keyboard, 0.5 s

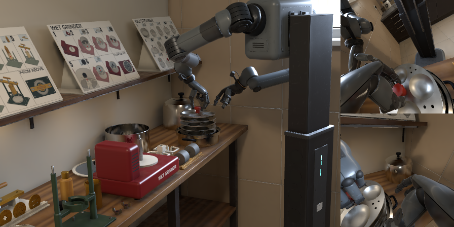R 241 495 2322, -52 82 -23, -32 7 95, 41, tips 18 3 123, 27 87 125, 6 35 76, -13 40 67. L 120 488 2262, -15 99 4, -98 -15 8, 29, tips 17 -24 123, 26 -69 125, 6 -69 124, -13 -42 56. Base. Camera 1473, -1 22 97, 100 4 0

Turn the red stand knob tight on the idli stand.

L> a1 s1 e55 x15
